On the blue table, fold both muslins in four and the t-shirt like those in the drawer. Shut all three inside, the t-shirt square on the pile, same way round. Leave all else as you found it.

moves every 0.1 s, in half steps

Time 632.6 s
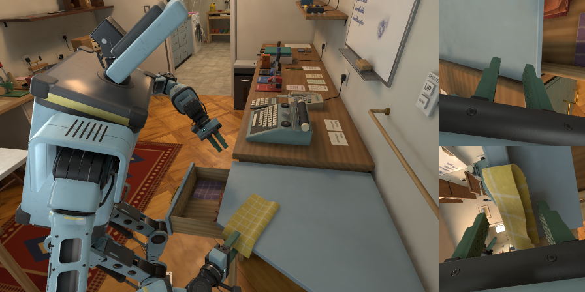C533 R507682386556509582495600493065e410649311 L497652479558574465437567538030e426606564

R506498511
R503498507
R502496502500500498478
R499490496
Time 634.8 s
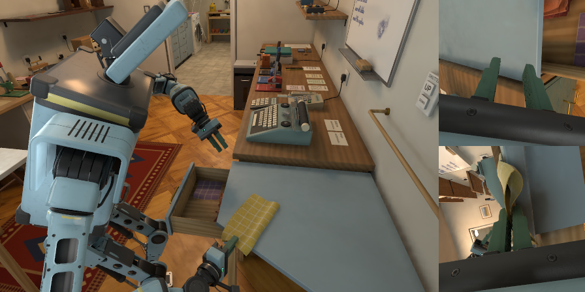C533 R505678384556508582495600493005e409646308 L497652479558574465437567538030e426606564

hold
R500500500500500500505
hold
hold
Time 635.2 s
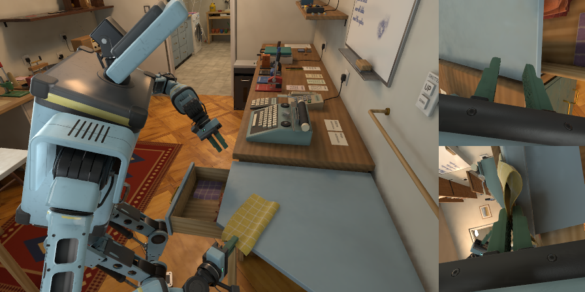C533 R505678384556508582495600493005e409646308 L497652479558574465437567538030e426606564

R500500500500500500497
hold
hold
hold
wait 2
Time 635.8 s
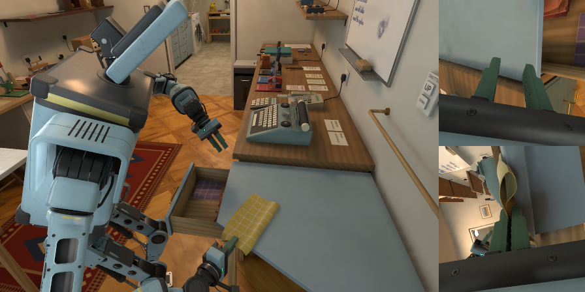C533 R505678384556508582495600493002e409646308 L497652479558574465437567538030e426606564

Re490510515
Re479520529
Re477524535
Re478522537
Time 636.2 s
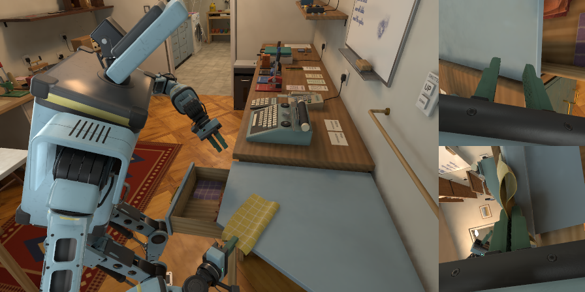C533 R505678384556508582495600493002e405650313 L497652479558574465437567538030e426606564

Re480522541
R502498500498500502500e486516528
R502492502493500503500e495502503
R504484503489500506500e508484473
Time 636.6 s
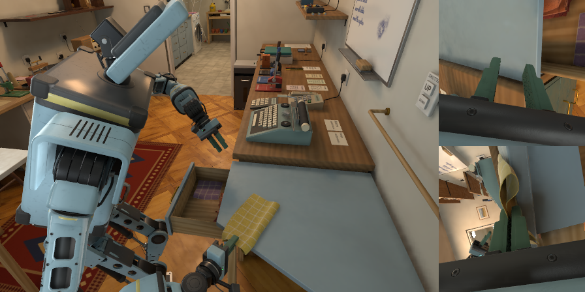C533 R505676384556512582493599490002e402653319 L497652479558574465437567538030e426606564

R505478505486500510500
R505476509484500512500
R505474509482500511500
R505476509482500511500e575426416
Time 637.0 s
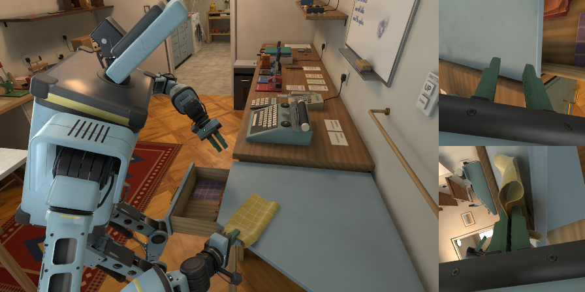C533 R507671386554528579484596477002e411643304 L497652479558574465437567538030e426606564

R504478511482500511500e579426429
R504480511484498512500e556456464
R504482511484498514500e524498500
R506484511480500513500e511522518
